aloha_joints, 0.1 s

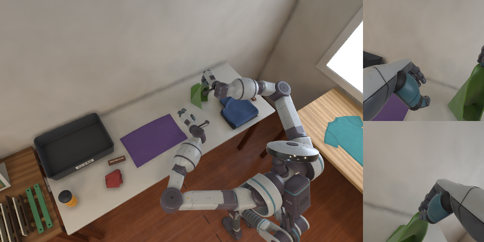R joints 141 24 -86 94 37 -94 83, 913 -16 337, 47 -16 -87, 82 -28 50, 0, tips 19 44 154, 30 62 155, 5 64 155. L joints 132 64 -96 126 22 -54 131, 806 181 198, 57 -56 -60, -81 -52 -28, 40, tips 21 -28 153, 30 -89 154, 6 -88 155. Torso joints 274. Base. Camera 116 837 1546, 41 -36 -84, -56 -83 8
[2.302, 1.125, -1.678, 2.193, 0.381, -0.942, 2.293, 0.34, 0.021, -0.028, 0.153, 0.030, -0.089, 0.154, 0.006, -0.088, 0.155, 2.463, 0.415, -1.508, 1.643, 0.645, -1.637, 1.446, 0.00, 0.019, 0.044, 0.154, 0.030, 0.062, 0.155, 0.005, 0.064, 0.155, 0.274, 0.000, 0.000, 0.000]

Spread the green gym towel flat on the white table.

[2.271, 1.124, -1.658, 2.240, 0.405, -1.041, 2.421, 0.34, 0.021, -0.028, 0.154, 0.030, -0.089, 0.154, 0.006, -0.088, 0.155, 2.483, 0.386, -1.524, 1.642, 0.671, -1.706, 1.487, 0.00, 0.024, 0.076, 0.143, 0.028, 0.043, 0.146, 0.007, 0.054, 0.150, 0.271, 0.000, 0.000, 0.000]
